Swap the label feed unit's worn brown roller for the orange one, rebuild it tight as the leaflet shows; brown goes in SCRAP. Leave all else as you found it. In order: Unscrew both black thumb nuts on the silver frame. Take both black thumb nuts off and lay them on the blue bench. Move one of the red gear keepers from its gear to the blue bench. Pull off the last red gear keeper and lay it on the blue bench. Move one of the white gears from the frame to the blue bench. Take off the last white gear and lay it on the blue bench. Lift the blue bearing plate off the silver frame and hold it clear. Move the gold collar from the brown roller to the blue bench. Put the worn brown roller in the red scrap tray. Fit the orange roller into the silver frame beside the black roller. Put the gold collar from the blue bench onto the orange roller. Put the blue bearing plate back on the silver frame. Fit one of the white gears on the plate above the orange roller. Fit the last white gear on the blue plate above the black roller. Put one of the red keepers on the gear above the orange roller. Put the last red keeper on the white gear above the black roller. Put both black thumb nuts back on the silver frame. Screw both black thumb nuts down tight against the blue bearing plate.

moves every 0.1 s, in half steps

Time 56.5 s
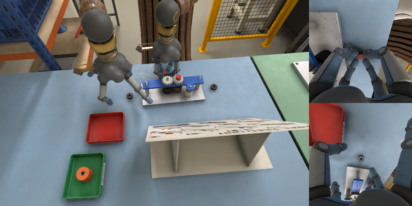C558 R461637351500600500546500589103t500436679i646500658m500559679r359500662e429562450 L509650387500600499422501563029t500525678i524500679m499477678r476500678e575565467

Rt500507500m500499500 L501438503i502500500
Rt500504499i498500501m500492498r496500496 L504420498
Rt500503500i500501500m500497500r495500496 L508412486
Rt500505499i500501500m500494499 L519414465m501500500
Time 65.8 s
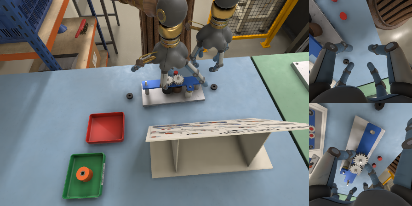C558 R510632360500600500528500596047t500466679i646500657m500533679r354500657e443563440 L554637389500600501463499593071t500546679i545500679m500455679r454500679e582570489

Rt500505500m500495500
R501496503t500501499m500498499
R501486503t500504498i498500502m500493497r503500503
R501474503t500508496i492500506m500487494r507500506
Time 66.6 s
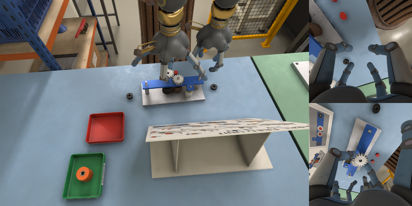C558 R509621360500600499527500596041t500469678i636500665m500530678r363500665e442563439 L554637389500600501463499593071t500546679i545500679m500455679r454500679e582570489

R461490519502486501500i492500505m500486494r508500505e493508531
R446502524500480500500i492500505r508500505e462500529
R432512527500476500500i492500504r508500505e418480509
R420524532502474501500i492500504r508500505e402470509
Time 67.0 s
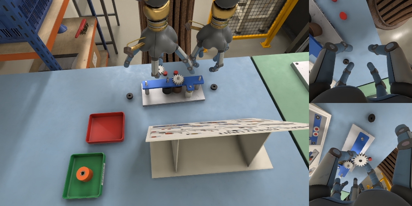C558 R499621364500600499513501599041t500469678i626500671m500530678r373500671e433562445 L554637389500600500463499593071t500546679i545500679m500455679r454500679e582571489

R415534533502472501500i493500504r508500504
R411542535503470499500
R401556541503466499500i496500503r504500502
R406568540502466501500i495500502r504500502e408452522
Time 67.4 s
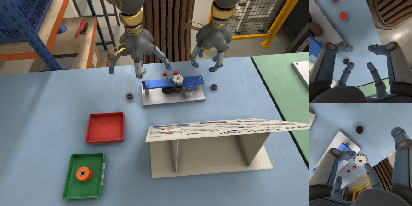C558 R479631372500600500490500599041t500469678i619500675m500530678r381500676e412555452 L554637389500600501463499593071t500546679i545500679m500455679r454500679e582571489

R425572532500474500500e414442488
R453568521500484500500e438448467
R478562510e478476475
R495550504e506502490
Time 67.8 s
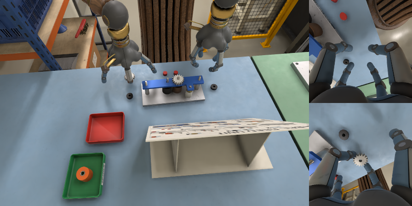C558 R467645376500600500476500597041t500469678i615500677m500530678r384500677e399546449 L554637389500600500463499593071t500546679i545500679m500455679r454500679e582571489

R501534503e511508497
R501516503500500500500e508506498
R501504503
hold
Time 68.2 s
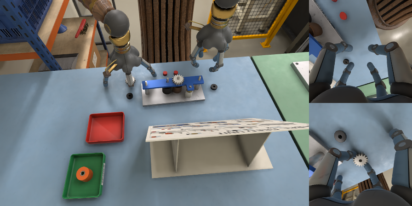C558 R467652376500600500476500597041t500469678i615500677m500530678r384500677e401547449 L554637389500600500463499593071t500546679i546500679m500455679r454500679e582571489

hold
hold
hold
hold
R503498502
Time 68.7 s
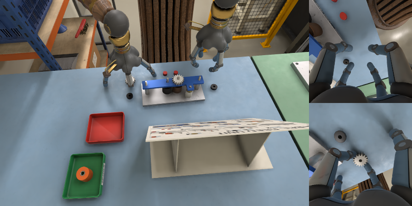C558 R467652376500600500476500597041t500469678i615500677m500530678r384500677e401547449 L554637389500600501463499593071t500546679i545500679m500455679r454500679e582571489

hold
R502498501
hold
hold
Rt500508497m500488495 L505494508
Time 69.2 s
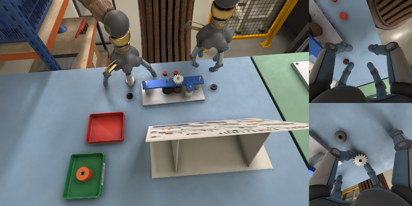C558 R467652376500600500476500597041t500469678i615500677m500530678r384500677e401547449 L554637389500600501463499593071t500546679i546500679m500455679r454500679e582571489

Rt500503499m500496498 L510484515
Rt500499500m500501500 L518474525
Rt500499500m500501500 L523466532
R501496503t500498500m500501500 L519472527
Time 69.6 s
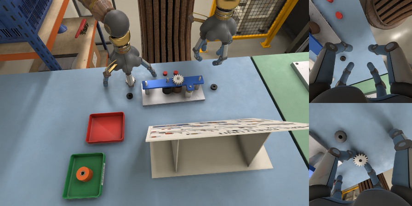C558 R467652376500600500476500597045t500467679i615500677m500532679r384500677e401547449 L557631394499600500463500593071t500546679i546500679m500455679r454500679e580571495

R501494503t500498500m500502500 L512482519
R502488501t500495500i507500497m500506500r493500497 L507490509
R502478501t500493500i516500492m500507500r483500491
R504458500t500495500i522500488m500506500r478500486
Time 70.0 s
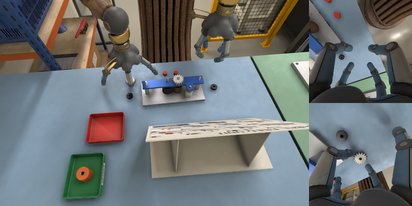C558 R467649376500600500476500597054t500463679i621500674m500537679r377500674e400546448 L558629395500600500463500593071t500546679i546500679m500455679r454500679e580571496

R507438500i520500488r481500487e488488497
R525424497500498500500t500499500i514500490r488500491e496492488
R547418491i509500493r492500493e510498471
R573422483502498501500i505500495r495500496e532508451
